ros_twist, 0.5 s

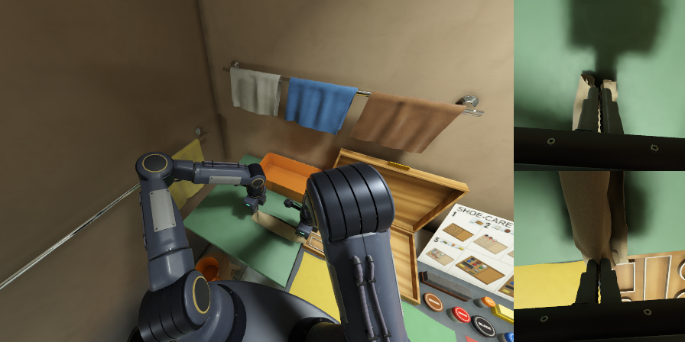R 402 -76 58, 0 1 -100, 97 -26 0, 3. L 462 139 58, -1 0 -100, 97 -26 -1, 3. Base. Head 15 45. Camera 52 22 735, 68 18 -71, 26 -97 0

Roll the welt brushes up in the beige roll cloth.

right_twist: {linear: {x: -0.004, y: 0.001, z: 0.027}, angular: {x: 0.00, y: 0.00, z: 0.00}}
right_gripper: {position: 0.004}
left_twist: {linear: {x: -0.006, y: 0.002, z: 0.026}, angular: {x: 0.00, y: 0.00, z: 0.00}}
left_gripper: {position: 0.004}
cmd_vel: {linear: {x: 0.000, y: 0.000}, angular: {z: 0.000}}
head: {pan: 0.00, tilt: 0.00}
